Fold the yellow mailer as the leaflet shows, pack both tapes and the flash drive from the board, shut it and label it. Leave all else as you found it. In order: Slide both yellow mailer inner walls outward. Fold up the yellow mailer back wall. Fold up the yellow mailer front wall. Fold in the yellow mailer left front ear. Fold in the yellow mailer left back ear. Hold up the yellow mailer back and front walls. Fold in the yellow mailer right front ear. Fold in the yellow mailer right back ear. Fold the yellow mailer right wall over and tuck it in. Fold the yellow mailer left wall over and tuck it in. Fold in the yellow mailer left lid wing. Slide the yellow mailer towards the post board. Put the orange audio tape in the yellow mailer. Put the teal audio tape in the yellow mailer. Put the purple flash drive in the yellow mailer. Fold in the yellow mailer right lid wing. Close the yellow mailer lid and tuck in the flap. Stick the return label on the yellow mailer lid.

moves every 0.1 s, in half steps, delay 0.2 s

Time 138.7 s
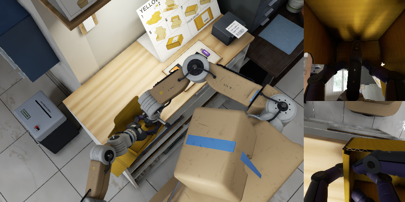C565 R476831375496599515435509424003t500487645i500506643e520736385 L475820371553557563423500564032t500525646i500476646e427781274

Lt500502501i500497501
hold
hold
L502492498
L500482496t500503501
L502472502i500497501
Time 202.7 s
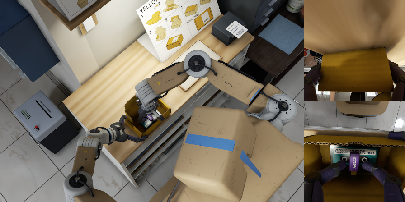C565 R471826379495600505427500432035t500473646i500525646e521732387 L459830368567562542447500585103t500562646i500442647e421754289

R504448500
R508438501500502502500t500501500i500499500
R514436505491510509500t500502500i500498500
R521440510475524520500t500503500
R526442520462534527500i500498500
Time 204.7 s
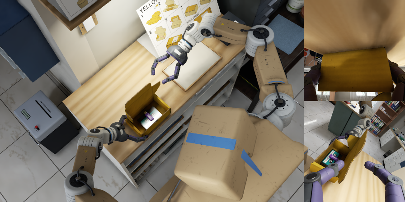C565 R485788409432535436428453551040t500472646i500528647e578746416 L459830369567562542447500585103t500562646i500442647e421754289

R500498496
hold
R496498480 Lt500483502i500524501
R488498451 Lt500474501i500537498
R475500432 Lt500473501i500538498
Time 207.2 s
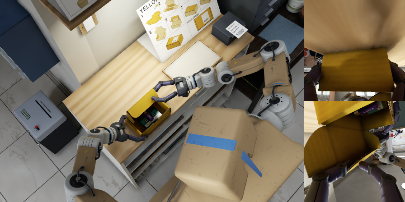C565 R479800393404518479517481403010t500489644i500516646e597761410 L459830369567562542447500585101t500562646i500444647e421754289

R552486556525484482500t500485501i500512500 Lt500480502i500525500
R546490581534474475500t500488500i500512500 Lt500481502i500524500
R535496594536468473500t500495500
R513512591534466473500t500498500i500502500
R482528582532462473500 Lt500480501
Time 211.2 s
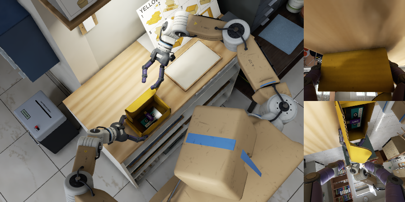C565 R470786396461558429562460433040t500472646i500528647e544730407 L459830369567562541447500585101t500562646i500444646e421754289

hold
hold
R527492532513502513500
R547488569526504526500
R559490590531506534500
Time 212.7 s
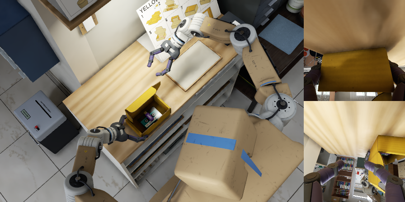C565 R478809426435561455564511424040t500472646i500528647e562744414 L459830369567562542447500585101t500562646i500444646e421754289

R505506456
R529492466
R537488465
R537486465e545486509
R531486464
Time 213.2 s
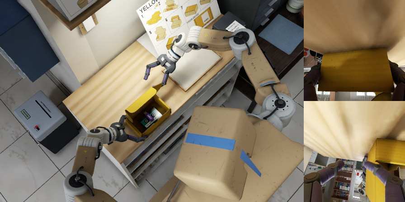C565 R476814414434561456563512423038t500472646i500526647e570746415 L460830368567562541448500585101t500561646i500443646e421754289

R519488460i500504500
R507490457
R493492458i500506501
R485494461i500503501
R477494464t500504499i500496500
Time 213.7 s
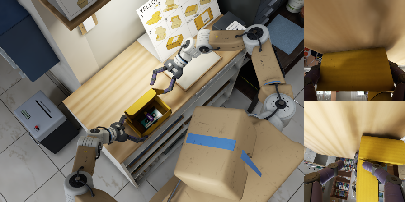C565 R481812406434561456563512423035t500472646i500524645e577744416 L459830368567562541448499586101t500561646i500443646e421754289

R473496468t500509498i500489498
R472496476t500515496i500480494 Lt500482501
R475498484t500516495i500479492
R479498492t500511497i500485495
R484498495t500509497i500488496
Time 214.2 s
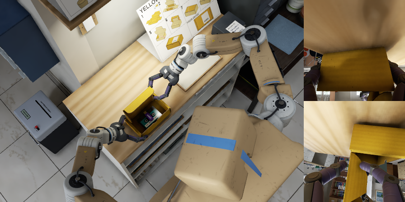C565 R476811399435561455563511423015t500482644i500513643e573745416 L459830369567562542447499585101t500561646i500443646e421754289

Rt500507499i500493499
R500498498t500505499
R518500501t500501500i500499500
R537500505t500498499i500501499
R556484524t500496499i500504499
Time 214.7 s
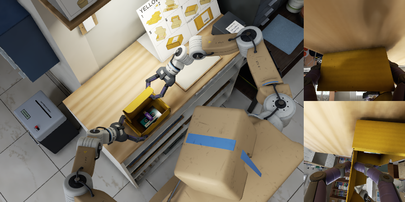C565 R474812399434561455563512423001t500488643i500506642e572745416 L459830369566562542447499585101t500561646i500443646e420754288

R563458537t500495499i500505499 Lt500486502i500520501
R545430533t500488502i500515503 Lt500495501i500507501
R517408517498498498500t500489503i500516504 Lt500499500i500501500
R494402504485496485500i500514504 Lt500499500
R482408495470494470500t500496502i500509503
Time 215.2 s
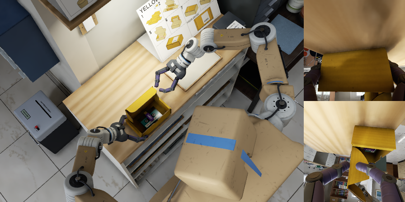C565 R485802405434561455563512423020t500478644i500515643e583738417 L459830369567562541447500585103t500562646i500443646e421754289

R458428479463494463500 Lt500494501i500507501
R437452461461494461500 Lt500490501i500512501
R422482446461494461500 Lt500488502i500515502
R421500442465494465500i500501500
R448504456478496476500
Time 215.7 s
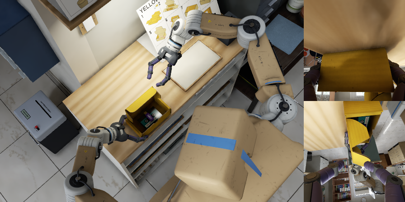C565 R476785401453561436564474428038t500472646i500527647e556729412 L459830369567562541447500585103t500562646i500442646e421754289

R482500477 Lt500489501i500515501
R502498494500500500500 Lt500488501i500517501
hold
R504498498 Li500516501
R504504494500500500500 Lt500489501i500515501
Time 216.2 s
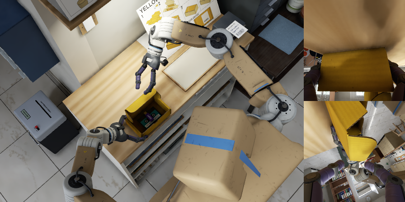C565 R467786394463558427561456434039t500472646i500528647e541730405 L459830369567562542447500585102t500561646i500443646e421754289

R512526475496502496500
R521550454494504494500
R530548450509502507500 Li500514501
R533532457530500526500e602526544
R532520468543500537500
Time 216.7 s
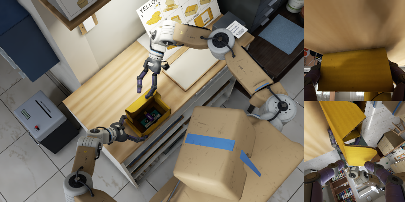C565 R470793388463557426559453434040t500472646i500528646e548736409 L459830369567562542447500585102t500561646i500442646e421754289

R528518470543500539500
R522526476537500533500 Lt500490501
R517534483528500526500
R509538489519500519500
R504538496513500513500 Li500514501
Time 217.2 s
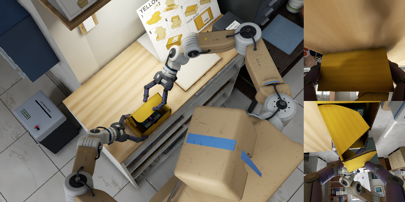C565 R476800382445564447567496426040t500471646i500528646e571741416 L459830369567562542447500585102t500561646i500442646e421754289

R500538500
R498538502
R498536502
R500530500i500497500
R500518498t500501500i500497500
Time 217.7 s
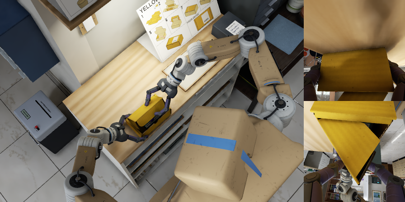C565 R476810381440564451567506426043t500471646i500531647e572747415 L459830369567562542447500585102t500561646i500442646e421754289

R502510498t500505499i500491498
Rt500508498i500485497
Rt500510497i500481495
Ri500483496
Rt500508498i500488497
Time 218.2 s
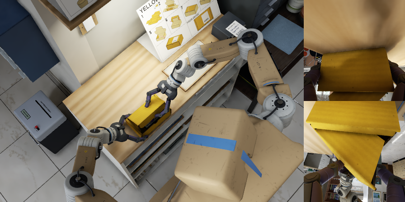C565 R476812382440563452567507426041t500472646i500530647e572748415 L459830369567562541447500585102t500561646i500442646e421754289

Rt500505500i500496499
Rt500503500i500500499
R504504498498500496500t500501500i500502500
R504512496496500494500t500501500i500502500
R506520496493500492500t500501500
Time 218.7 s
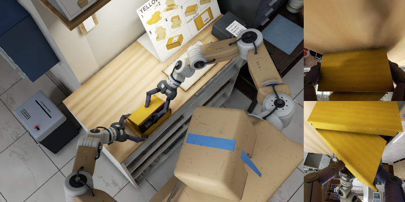C565 R475812382439563452567508426037t500473645i500527646e572748415 L459830369567562542447500585102t500561646i500442646e421754289

R509522491498500496500t500503500i500493499
R513518489506500502500t500504499i500490498
R520510478508500503500
R530504468t500507499i500488498
R533506463489500489500t500508499i500491498
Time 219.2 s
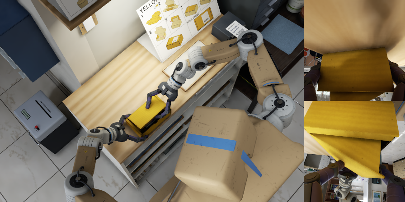C565 R477815380438563453567510426044t500471646i500531647e574750415 L459830369567562541447500585102t500561646i500442646e421754289

R529512466476498478500t500510498i500492498 Lt500493501i500514502
R520516474472498474500t500510498i500493498
R517518481474498476500t500499500i500505501
R513516487480498479500t500497501i500506502 Lt500492501i500517502
R507510491487500487500t500494502 Lt500490501i500521501
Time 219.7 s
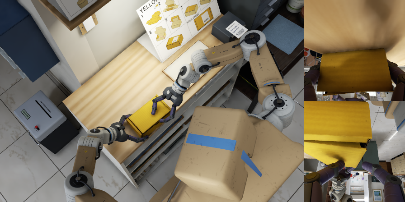C565 R483817374446564445567493426028t500476645i500521645e574751415 L459830368567562541448500585102t500560646i500441646e421754289

R500498498502500502500t500494502 L502498498500500500500
R500500498506500506500 Li500519501
Rt500495502 Lt500489501
Rt500496501
hold
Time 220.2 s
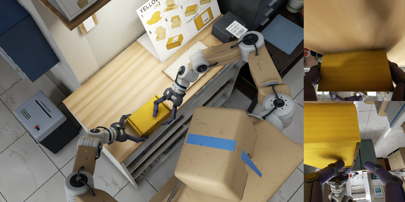C565 R484817373447563443567489426039t500472646i500527647e574752415 L459830368567562541448500585102t500560646i500442646e421754289

R500502498498500496500
R504506498493500490500 Lt500490501i500516502
R508512497489498485500 Lt500491501
R508514497491498487500 Li500515502
hold
Lt500490501i500516501
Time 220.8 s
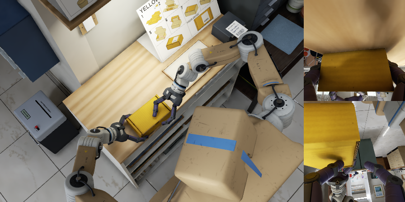C565 R484817373450562440567483427040t500471646i500527647e572751415 L459830368567562541448500585102t500561646i500442646e421754289

Lt500489501i500518501
L500496498
R508510495500500494500
R506488498508500501500 Li500517501
R506468506513502507500t500505501i500493500
R516460529513500509500t500512500i500488500
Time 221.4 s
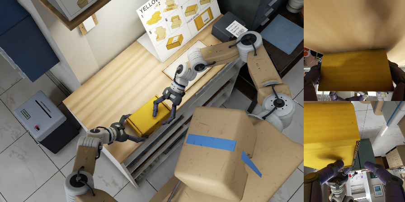C565 R484816373450564441567485427041t500470646i500527647e572751415 L459830368567562541448500585102t500561646i500442646e421754289

R532472548509500507500t500514499i500488500
R538480557506500506500t500505499i500495499
R540482557504500506500t500511496i500485494
R538484557506500506500t500505499i500494498
R534486552t500510496i500486495
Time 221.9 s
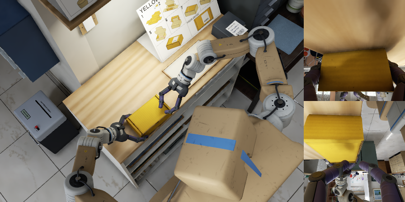C565 R491810385445564447567496426016t500482645i500515645e584746416 L459830368567562541448500585102t500561646i500442646e421754289

R521490533504500502500t500496502i500506503
Rt500497502i500506503
R500496498
Rt500499501
R506496502t500494500i500508501 Lt500493501i500511501
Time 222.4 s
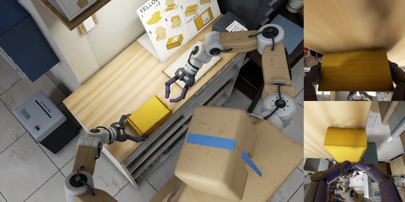C565 R495808392444565449567499426012t500485646i500513646e588744416 L459830369567562541448500585102t500561646i500442646e421754289

R532496524500500502500 Lt500498500i500503500
R557494544504500506500i500506500 Lt500501500i500499500
R572494553515500515500 Lt500503500i500497500
R576494554528500524500 Lt500505500i500494500
R576496552532500528500 Lt500514500i500484500
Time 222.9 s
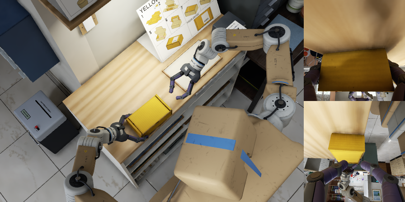C565 R505808400440564452567506426025t500479646i500521647e598742414 L459830369567562541448500585106t500563646i500440646e421754289

R572496553532500528500 L493496490t500511500i500487500
R572496553532502528500 L466488471t500507500
R572494553534502527500 L442474452
R572494551534502527500 L438448449t500499500
R572496551534502525500 L447428458t500493500i500508500
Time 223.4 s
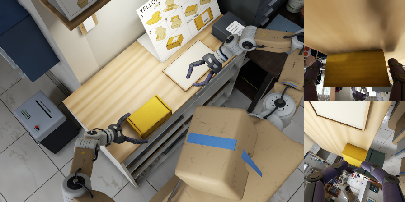C565 R524807416424559471560543433025t500479646i500521646e620741405 L453828364567562541448500585126t500575646i500426646e417752284

R574496555534504525500 L453420467500496500500t500487500i500513500
R574496555534504525500 L453424467498492500500t500488500i500513500
R572496555536504525500 L442446454498490502500t500490500i500512500
R572498555536506525500 L429470441498490502500t500493500i500512500
R572496555536506525500 L423486436498490500500t500495500i500512500
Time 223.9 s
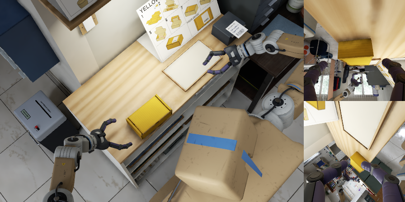C565 R543806431412546489545574450026t500479646i500521646e631739396 L440811354564563545443499582105t500561646i500440646e409739270

R572496555534506523500 L421490434498490500500t500495500i500512500
R570496555521504514500 L421490436498490500500t500494500i500512500
R564494551511502507500 L427490441498490500500t500493500i500512500
R536494527 L457494465500494500500t500492500i500512500
R510498505 Lt500491500i500512500
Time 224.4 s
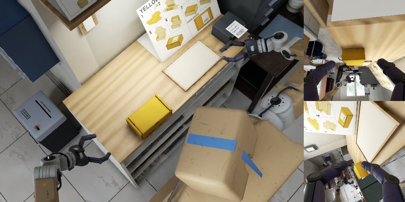C565 R561805446406534501531589468026t500479646i500521646e630743397 L419808338559564550435500576078t500552646i500457646e406736255

L500498496t500491500i500512500
Lt500492500i500512500
Lt500492500i500512500
Lt500488500i500512500
Lt500488500i500511500
